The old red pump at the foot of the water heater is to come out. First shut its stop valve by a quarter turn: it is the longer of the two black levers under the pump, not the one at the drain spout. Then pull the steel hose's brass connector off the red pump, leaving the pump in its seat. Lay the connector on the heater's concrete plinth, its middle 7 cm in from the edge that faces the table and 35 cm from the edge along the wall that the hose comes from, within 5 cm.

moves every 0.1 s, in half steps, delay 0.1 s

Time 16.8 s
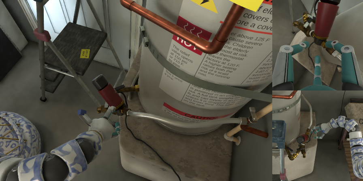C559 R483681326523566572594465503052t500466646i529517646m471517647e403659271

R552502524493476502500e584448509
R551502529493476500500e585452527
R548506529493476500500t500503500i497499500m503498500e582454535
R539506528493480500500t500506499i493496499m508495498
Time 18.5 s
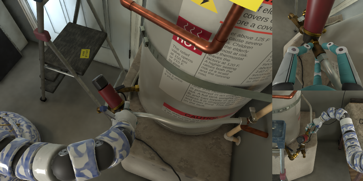C559 R496683334505571571590467527028t500477648i519511647m481511648e428644279

Rt500530481i467481474m533481473
R499496502t500530481i467481474m533480473
hold
hold
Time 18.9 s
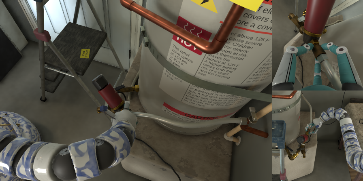C559 R496683335504571570590467527025t500478646i517510645m483510645e428644279

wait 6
R503486492
R508476486
R517458475
R521444466
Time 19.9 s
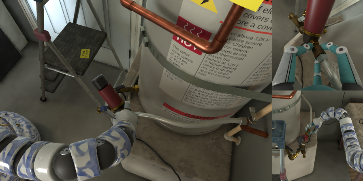C559 R497683335504571570590467528025t500477646i517509645m483509645e429644279

R520444465
R497494498500500500500
R498494496i467484474m534484473
hold
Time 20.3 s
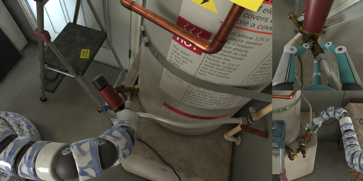C559 R497683335503571570590467529025t500476646i517507645m482507645e430643279

R499492494
R499492494
hold
R498494496
R497496498
hold
R499490494
R501482488
R503478487
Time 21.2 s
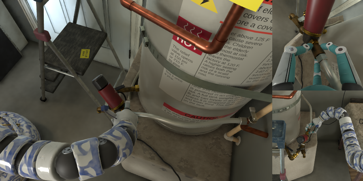C559 R497683335503571570590468529025t500477646i517508645m483508645e430643280

R505474484
R510460477
R517446468
R517442465
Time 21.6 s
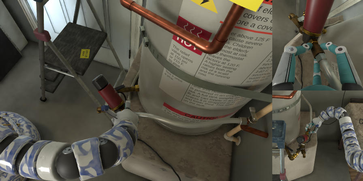C559 R497683335502571570590468529025t500475646i517506645m482506645e430643279

hold
hold
R500500500t500530483i467484473
R500498500
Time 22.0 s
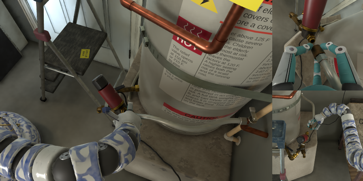C559 R500676330504571570590467528024t500477646i517507645m483507645e432638276

hold
R500498497500502500500t500527485i470486478m530484477
R505498494500504500500t500525488i473488482m526486481
R515502487498510499500t500523489i475489484m524487483
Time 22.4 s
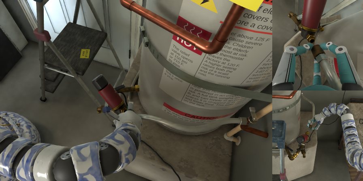C559 R500676330504571570590467528024t500477646i517507644m483507645e432638277

R531510476497522498500t500522490i477490485m523488485
R544522468495532496500t500521490i478490486m522489486
R554530463494540495500t500516493i482493490m517491491
R556536463495544494500t500513495i485495492m513493493
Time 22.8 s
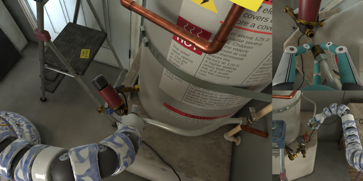C559 R505678327513572568592466518025t500477646i517507644m483508644e431639276

R559540462493546492500
R558546464493546492500
R557554471493546492500t500514494i484494492m515492492
R553568477492546494500t500516493i482492490m517490490
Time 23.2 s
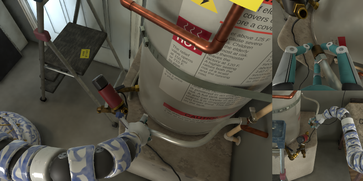C559 R515685320532573560593463496026t500477646i518508644m482508645e427644277

R548582484492546494500t500518492i480491489m519489489
R546590490492546494500i479491488m520488488
R545594494492546494500
R545596497492544494500
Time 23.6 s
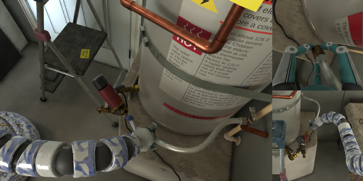C559 R524696317548573548588459476025t500477646i518508644m483509645e423651283

R541598499492544494500
R535596497494542495500
R528586499494536495500
R518574499495530496500i479493489
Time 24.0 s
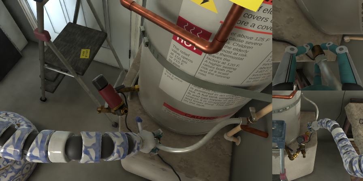C559 R533715316562573530576454454025t500477646i517507644m483509645e422659294

R510564500497524498500
R506550499497520498500
R500540500i478495490m518486489
R500526500498508499500i476496489m515485490
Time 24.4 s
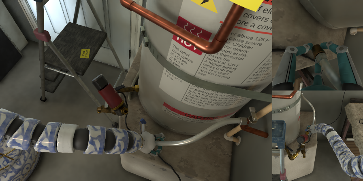C559 R536727315567572519568452444025t500477646i519506644m485510644e423663302

R497520500i475496488
R497516500i473496487
R497508500502502501500
Ri474497487m514484489
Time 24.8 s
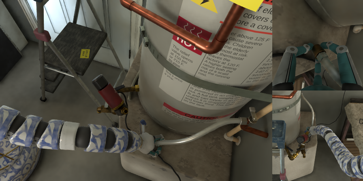C559 R536731315568572516566450443025t500478646i520507645m485510644e423664305

hold
hold
Rt501515493i474496487m515482489
Rt501509496i484497493m510490494
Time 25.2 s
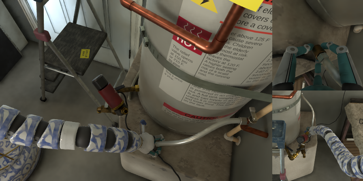C559 R536732316568572516566451443024t500479645i519508645m485511644e423664305

R498498499t500502499i497499499m502498499
R498496499t500498500i501501500m499501500
R498494499t500496500i502502500m496501500
R498492499t500491501i505506500m491502501
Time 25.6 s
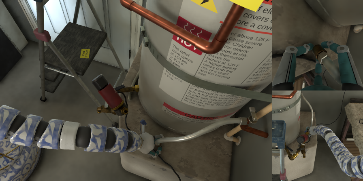C559 R536732315568572516566451443027t500479645i522508645m484512644e423664305

Rt500483501i512510501m486506502
R499492502t500482501i509509501m487506502
R499492502t500483501
Rt500485502
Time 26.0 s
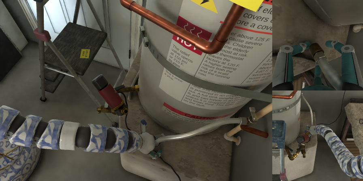C559 R536730315568572516565451442052t500467645i531517646m471517646e423664304

R497496500t500487502
R494494501498498499500i501501501
R492492501494492498500t500489502
R486488502487486497500t500491502
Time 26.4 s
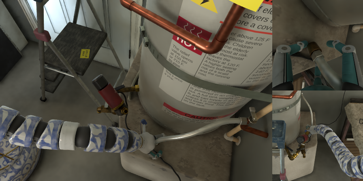C559 R536729315568572516565451443059t500461646i532518647m469519646e423663304

R483484499481480495500m499500500
R480482500479478494500t500495501
R478480499479478494500t500499501
R473480499481480495500t500502500
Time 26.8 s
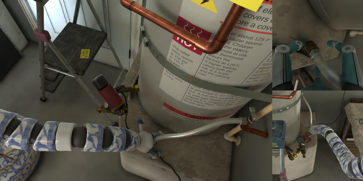C559 R534727315568572516570444455065t500454647i533519647m468519646e420664302

R465476503481480495500t500505500
R455476503484480495500t500506500
R445480493485482496500t500506499
R436482481488484496500t500505499
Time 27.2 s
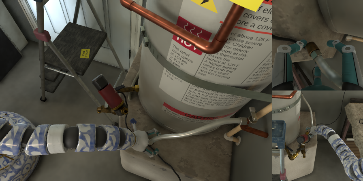C559 R528724315568572516572438469062t500458648i533519647m468519646e415665298

R430486469t500505499
R423492459e432504431
R428492455t500501500
R438494460
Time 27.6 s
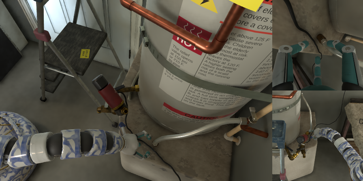C559 R516722310568571516573436476058t500464647i533519647m468519646e404666288

R453494472
R470496480500500500500
hold
hold
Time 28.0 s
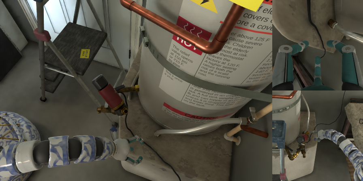C559 R509721305568571516573436476058t500463647i533519647m468519646e396666280

hold
hold
hold
hold
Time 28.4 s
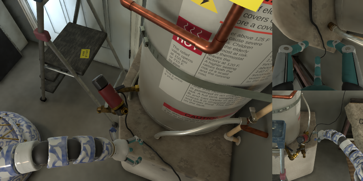C559 R509722305568572516573436476058t500463647i533519647m468519646e396666280

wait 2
R505500506498496499500t500502499i497499499m501499500
R512502517497492498500t500508498i490495497m508495498
R526508535496486495500t500503500i495497499m503498500
R540512550495480494500t500509498i489494497m510494497
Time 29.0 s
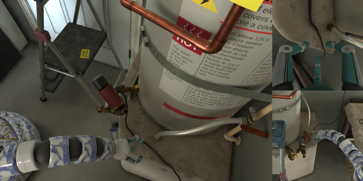C559 R510722307568571518573435479049t500468646i527516645m472516645e396666281

R551514562493474492500t500498501i503501501m498501501
R557514567492474491500t500497501
R555512560493478492500i506503502m495503502
R547512544495484494500
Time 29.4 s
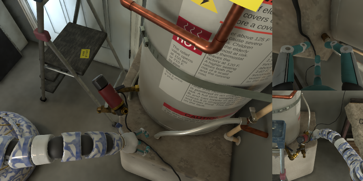C559 R519725317568569525572432491049t500467646i528516646m472516646e404668288

R546506532
R543506520
R542508514498498499500
R542504514
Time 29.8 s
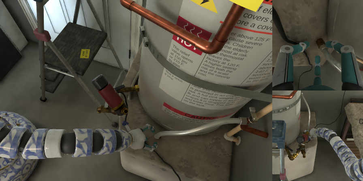C559 R527727322568568528571430496051t500466647i529517646m471517646e412668296

R538504509
R530504507t500506500i495497500m505497500
R520504507t500512500i490494500m510494500
R510510507t500512500i490494500m510494500
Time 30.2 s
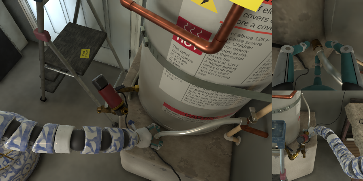C559 R533728324568568528571430497047t500469647i527515647m473516647e419666301

R504512505t500512500i489494500m511494500
R502512504t500503499i497498499m503498499
R502508501t500507497i490494495m510494495
Rt500511494i482489489m517489490
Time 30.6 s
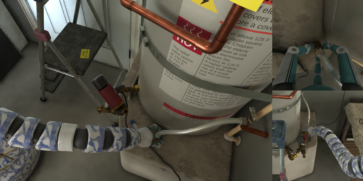C559 R534729325568568528571430497029t500480647i520512648m480512648e421666303

Rt500513493i478487487m520488488
Rt500512494
R498502499i479488489
Rt500511495i480488489
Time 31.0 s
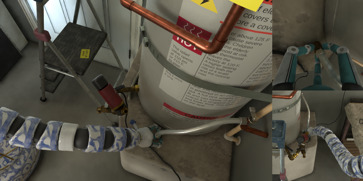C559 R535730325568568528571430497026t500482645i519512646m481511646e422666304

hold
hold
R498494499
R497488498
R499482489i479488489m520490490
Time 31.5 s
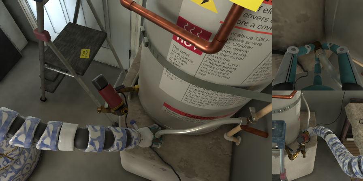C559 R535730325568568528571430497026t500482645i520511646m481511646e422666304

R499478479500498500500
R499482469500496500500
R498490463500494500500
R497498468i479490489m520492490
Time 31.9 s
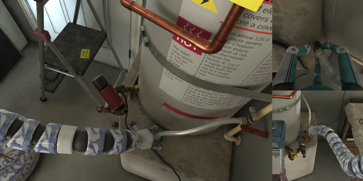C559 R535728321568568528571430498026t500481645i520510646m481510646e421665301

R498502476
R498506486
R498510493500498497500
R498510499
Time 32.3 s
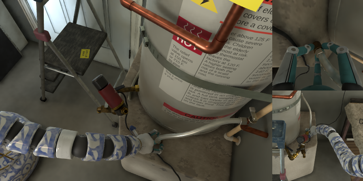C559 R535729317567568529571430499026t500481645i520510646m482511646e422665299

R499510502
R499506502500500500500
R498504499i478491489
hold
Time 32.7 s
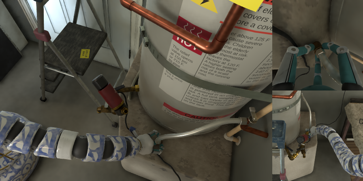C559 R535730317568567530571429500026t500482645i520511646m482512646e422666299

hold
Rt500505498i488495495m510495496
Rt500499500i500499500m500499500
Rt500497500i502501500m498501500
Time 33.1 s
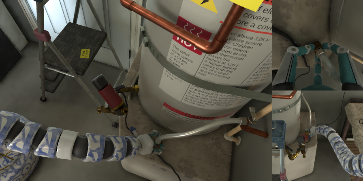C559 R535730317568567530571429500027t500482645i520512646m482512646e422666299

Rt500495500i503501500m497501500
Rt500487501i508504500m491505500
Rt500482501i512507499m487507500
Rt500480502i508505500m490505501
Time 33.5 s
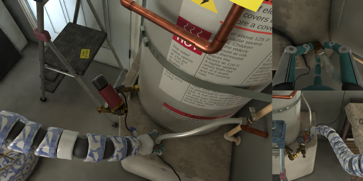C559 R535730317567568530571429500039t500476645i526515647m476515646e422666299

Rt500481502
Rt500481502
Rt500480503
R493506500t500479503
